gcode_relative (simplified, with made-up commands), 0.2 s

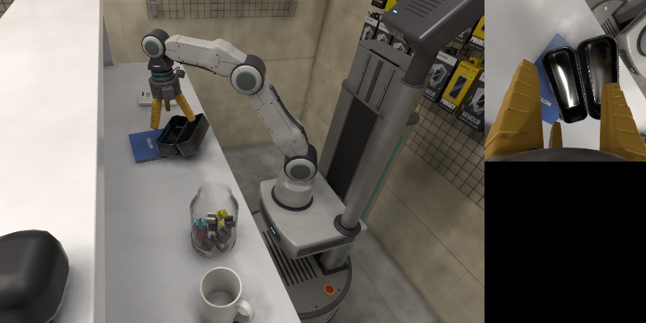R 442 -205 88, -9 5 -99, -88 47 10, 101. Camera 540 661 643, -29 -71 -64, -94 32 7

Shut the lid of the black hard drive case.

G91 G1 X-9.4 Y15.3 Z25.4 A-4.9 B-9.7 C1.8 S85.7
